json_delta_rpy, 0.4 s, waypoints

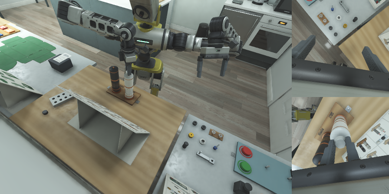R 327 -31 226, 1 0 -100, 86 51 0, 25. L 337 373 304, 45 16 -88, 34 -94 0, 110. Base. Camera 901 140 704, -65 -7 -75, -19 98 7

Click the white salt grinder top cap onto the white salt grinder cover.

{"right": {"position": {"x": 0.0, "y": 0.0, "z": -10.3}, "grip": 0.15}, "left": {"position": {"x": 0.1, "y": 0.0, "z": -0.1}}}
